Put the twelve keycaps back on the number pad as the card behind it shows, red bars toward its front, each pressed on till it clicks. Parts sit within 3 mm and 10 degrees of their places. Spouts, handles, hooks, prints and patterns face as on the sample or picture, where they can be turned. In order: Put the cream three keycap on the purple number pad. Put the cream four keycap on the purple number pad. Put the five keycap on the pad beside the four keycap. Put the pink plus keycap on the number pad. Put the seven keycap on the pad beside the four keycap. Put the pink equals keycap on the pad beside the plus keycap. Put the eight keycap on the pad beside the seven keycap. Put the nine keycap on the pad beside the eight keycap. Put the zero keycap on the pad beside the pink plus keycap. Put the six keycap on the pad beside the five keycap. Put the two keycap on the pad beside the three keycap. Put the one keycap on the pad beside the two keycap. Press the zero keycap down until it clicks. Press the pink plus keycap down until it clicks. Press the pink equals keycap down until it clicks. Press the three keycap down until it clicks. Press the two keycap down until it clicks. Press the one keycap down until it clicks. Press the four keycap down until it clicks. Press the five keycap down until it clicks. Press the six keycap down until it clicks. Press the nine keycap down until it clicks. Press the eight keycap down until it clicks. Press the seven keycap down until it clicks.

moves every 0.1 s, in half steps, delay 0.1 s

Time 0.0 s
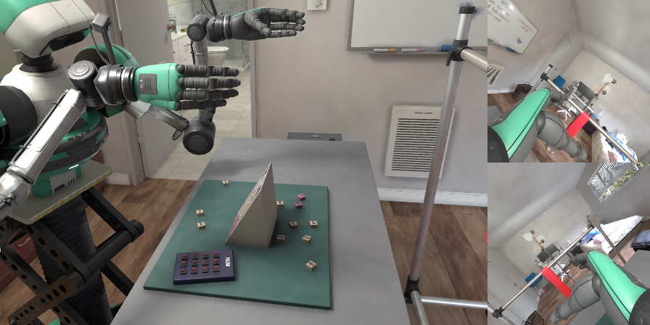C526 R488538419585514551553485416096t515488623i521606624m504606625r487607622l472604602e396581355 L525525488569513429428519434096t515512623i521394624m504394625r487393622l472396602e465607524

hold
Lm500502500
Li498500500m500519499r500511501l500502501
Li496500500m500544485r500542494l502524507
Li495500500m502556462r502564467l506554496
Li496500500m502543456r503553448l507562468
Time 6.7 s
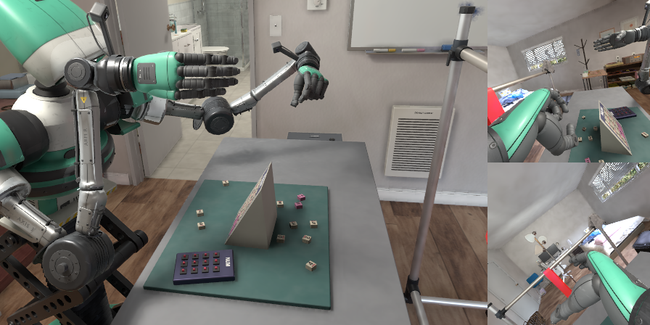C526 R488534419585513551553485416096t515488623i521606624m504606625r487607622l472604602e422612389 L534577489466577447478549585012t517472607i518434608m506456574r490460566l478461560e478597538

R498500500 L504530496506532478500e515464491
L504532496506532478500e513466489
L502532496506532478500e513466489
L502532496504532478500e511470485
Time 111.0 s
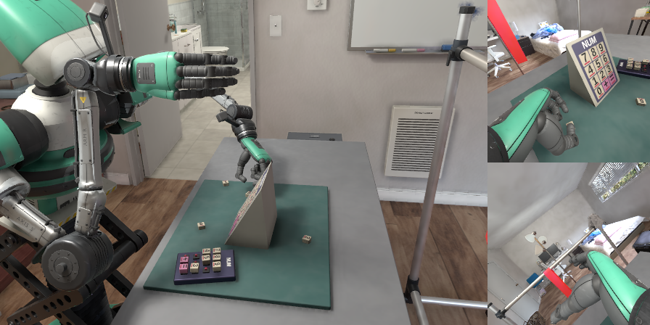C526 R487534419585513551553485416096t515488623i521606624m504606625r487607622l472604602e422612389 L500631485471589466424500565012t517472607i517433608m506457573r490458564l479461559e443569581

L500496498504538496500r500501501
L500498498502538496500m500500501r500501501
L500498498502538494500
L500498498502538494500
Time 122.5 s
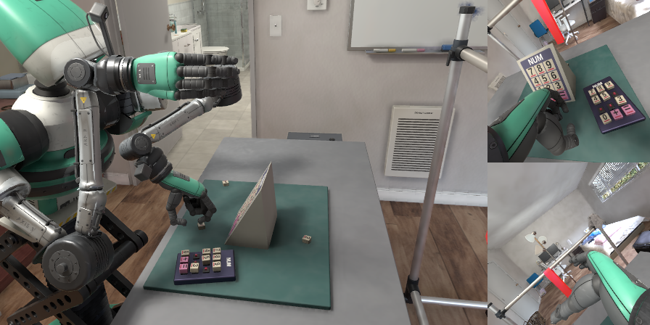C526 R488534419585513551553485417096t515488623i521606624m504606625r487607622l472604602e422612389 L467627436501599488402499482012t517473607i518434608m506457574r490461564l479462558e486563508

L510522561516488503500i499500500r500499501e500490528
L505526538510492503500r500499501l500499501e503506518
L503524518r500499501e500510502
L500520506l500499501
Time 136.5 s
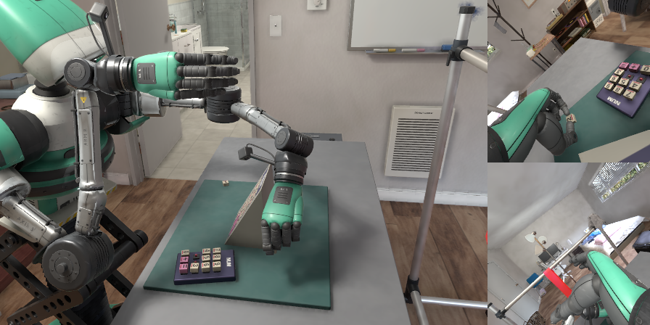C526 R488534419585513551553485416096t515488623i521606624m504606625r487607622l472604602e422612389 L509624403498600494531506595005t518468607i518440609m506455565r490458558l479459553e486577505

L400488497492472501500
L398494521492472501500
L399496539492474503500
L407504546494478504500
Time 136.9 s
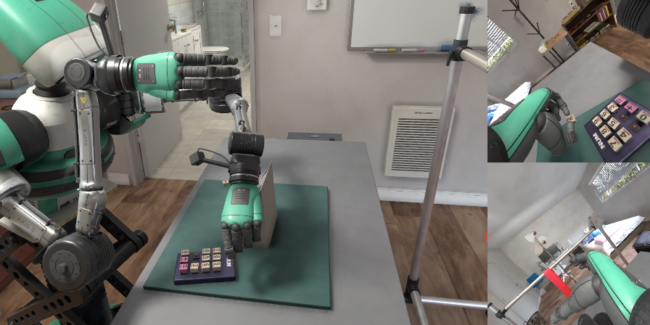C526 R488534419585513551553485417096t515488623i521606624m504606625r487607622l472604602e422612389 L489622402500599489512511599005t518468607i518440609m506455565r490458558l479459553e487571514

L419514542496480502500e495482544
L440524530498484502500e496494524
L467530516498492502500e499508512
L488532505
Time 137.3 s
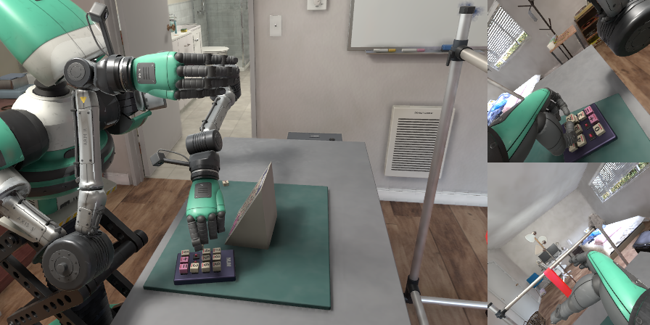C526 R487534420585513551553485417096t515488623i521606624m504606625r487607622l472604602e422612389 L472625410501599485497516599005t518468607i518440609m506455565r490458558l479459553e486567524

L498526502
L500514500
hold
L498500500
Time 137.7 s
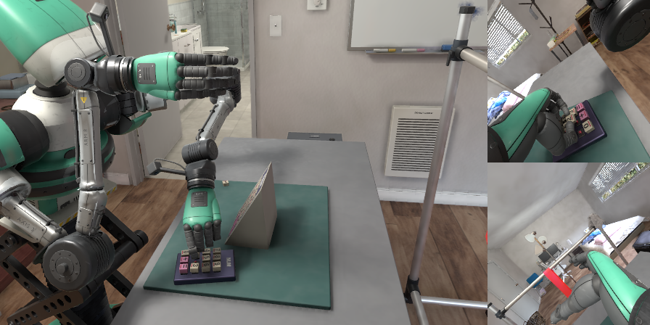C526 R488535419585513551553485416096t515488623i521606624m504606625r487607622l472604602e422612389 L471630411500599484496516599005t518468607i518440609m506455565r490458558l479459553e486570524

hold
L500500500
hold
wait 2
L500504500498502502500
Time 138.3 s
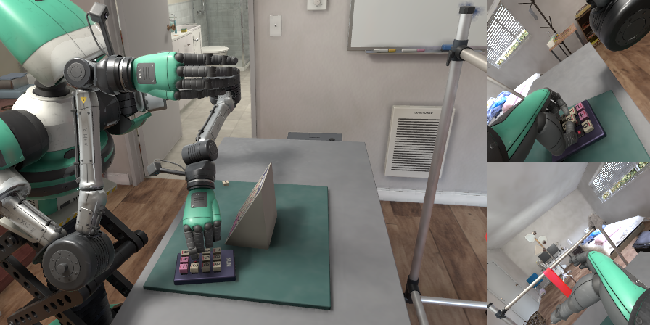C526 R488534419585513551553485416096t515488623i521606624m504606625r487607622l472604602e422612389 L471630411500599484496516599005t518468607i518440609m506455565r490458558l479459553e486570524

L500508500498504504500
L500512500
L498512500
L498512500
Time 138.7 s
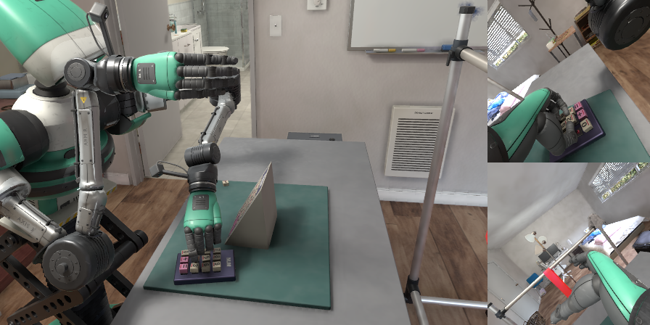C526 R488534419585513551553485416096t515488623i521606624m504606625r487607622l472604602e422612389 L471632410498599483498517599005t518468607i518440609m506455565r490458558l479459553e486571525

L500508500
L500504500
hold
hold
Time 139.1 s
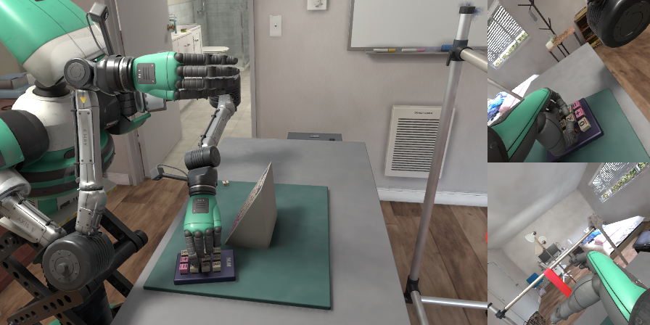C526 R488534419585513551553485416096t515488623i521606624m504606625r487607622l472604602e422612389 L470634410498599483498517599005t518468607i518440609m506455565r490458558l479459553e486572524

hold
L500500502t499497498i501506496
hold
hold
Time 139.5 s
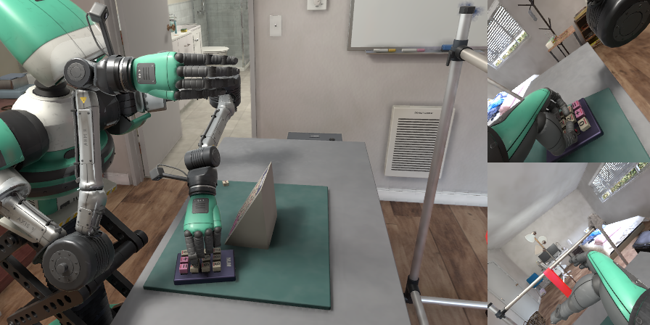C526 R488534419585513551553485416096t515488623i521606624m504606625r487607622l472604602e422612389 L470634410498599483498517599005t517468607i518440608m506455565r490458558l479459553e486573524

Lt500499499i501503498
L500498500t501500500i500500501
L500496500t500501500i500499500
L500492500t500502500i500498500
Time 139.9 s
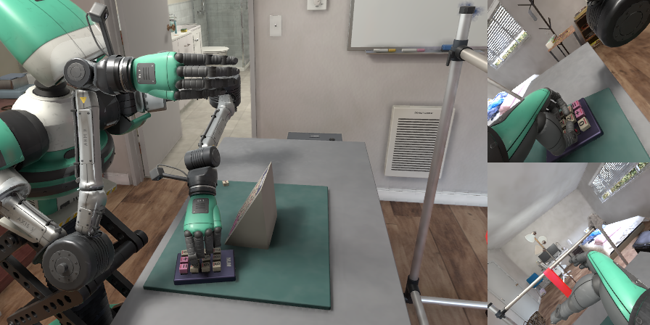C526 R488534419585513551553485416096t515488623i521606624m504606625r487607622l472604602e422612389 L470634410498599483498517599005t518468607i518440609m506455565r490458558l479459553e486573524

L500486500t500503500i500497500
L500480502t500504501i499494500m500501504r500501504l500500502
L501470508500506500500t500503500m500501507l500500503
L503466518500512500500m500501507l500501503
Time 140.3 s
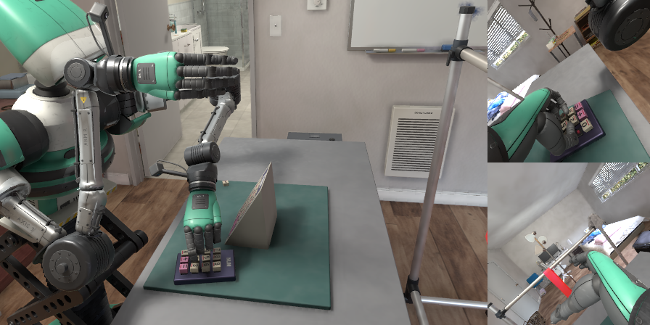C526 R488534419585513551553485416096t515488623i521606624m504606625r487607622l472604602e422612389 L471631411498599483498517599010t518471607i518435609m506456567r490459559l479459553e486571525

L507474543502522500500i500499499m500500505r500500502l500500503
L509488569504530500500m500500503r500500502l500500502
L510496587504536500500l500500502
L511500595504538498500r500500502e475514574
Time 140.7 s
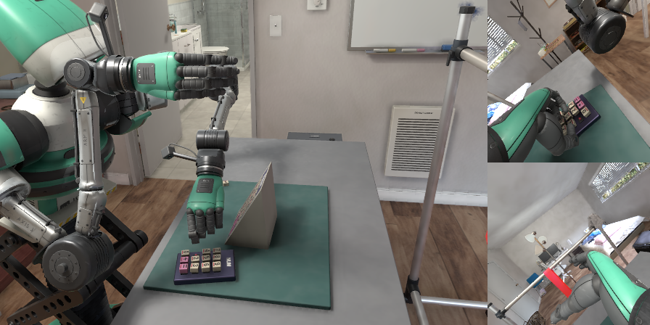C526 R488534419585513551553485417096t515488623i521606624m504606625r487607622l472604602e422612389 L472626421496599485515515598012t518472607i517433608m506457573r490459563l478459557e484569533

L513500597504540498500r500500502e471514572
L511502597506542498500r500500502l500501501e472514562
L511504597506542498500e472512554
L513504597506540498500r500500501
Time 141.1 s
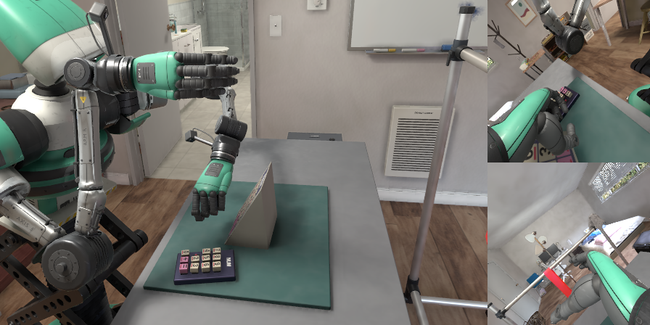C526 R487534419585513551553485417096t515488623i521606624m504606625r487607622l472604602e422612389 L475627442495599489543512590012t518473607i517433608m506457574r490459565l478460558e478572548

L513504599506540498500l501500501
L511504599506540498500l501500501
L511504597506540496500
L513504595504540496500
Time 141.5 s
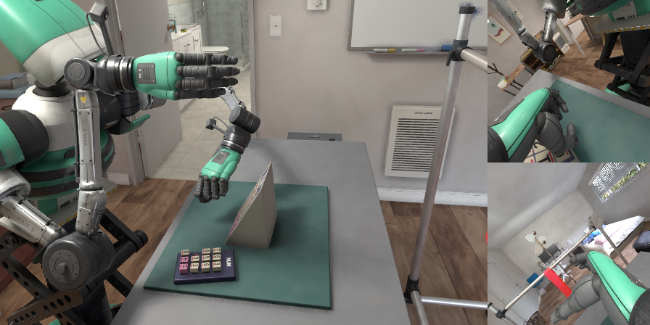C526 R488534419585513551553485417096t515488623i521606624m504606625r487607622l472604602e422612389 L477627462495600494566508575012t518473607i517433608m506457574r490459566l479460559e472574558

L513506595504540496500l500501500
L511508595504540496500
L511508597504540496500
L511508595504540496500
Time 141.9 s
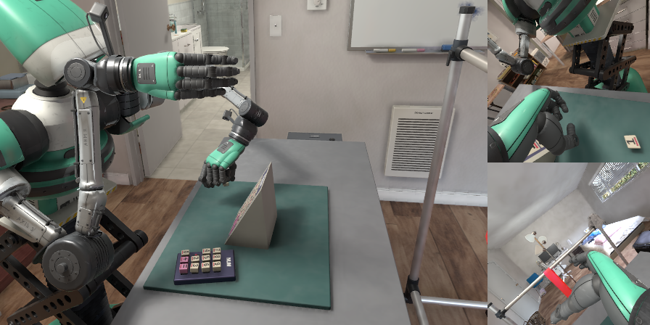C526 R488534419585513551553485417096t515488623i521606624m504606625r487607622l472604602e422612389 L480628482497600496585505553012t518473607i517433608m506457574r490459566l479461559e466574565

L510510589504538496500
L510512581504534496500
L508516563504526496500
L505518544504518496500
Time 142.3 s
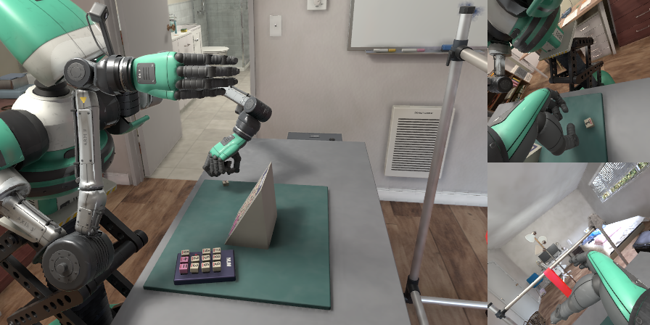C526 R488534419585513551553485417096t515488623i521606624m504606625r487607622l472604602e422612389 L483630499499600498595502530012t518473607i517433608m506457574r490459566l479461559e461574570

L502520524504510498500
L501518510
L500512502
L500506500
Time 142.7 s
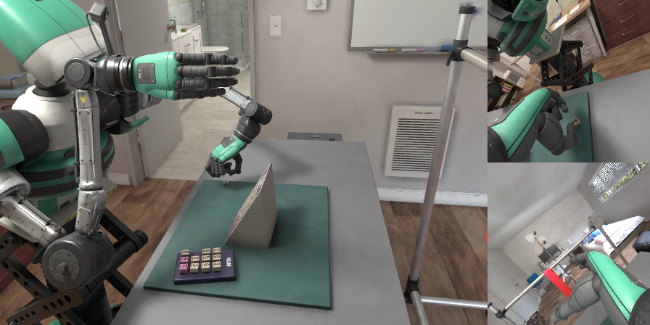C526 R488534419585513551553485416096t515488623i521606624m504606625r487607622l472604602e422612389 L483634504500600500597500524012t518473607i517433608m506457574r490459566l479461559e459575571

hold
hold
hold
L500508500
L500518500500502500500
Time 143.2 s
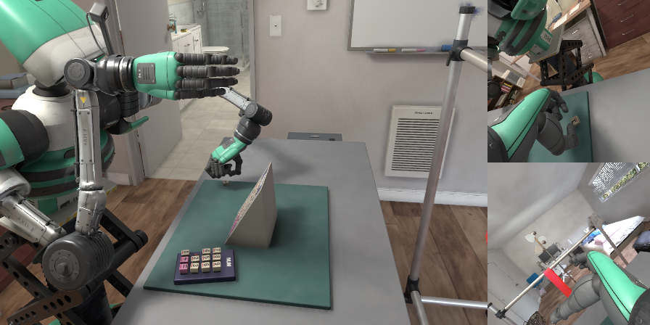C526 R488534419585513551553485416096t515488623i521606624m504606625r487607622l472604602e422612389 L483635504500600500597500524012t518473607i517433608m506457574r490459566l479461559e459575571

L500522500e504494498
L500520500e502496498
L502512500
L500508500
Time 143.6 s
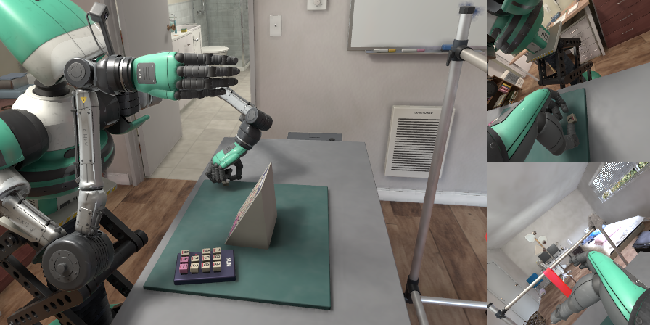C526 R488534419585513551553485416096t515488623i521606624m504606625r487607622l472604602e422612389 L483639504500600500597500523012t518473607i517433608m506457574r490459566l479461559e460575570

hold
hold
hold
Lt500495500i501505500
hold
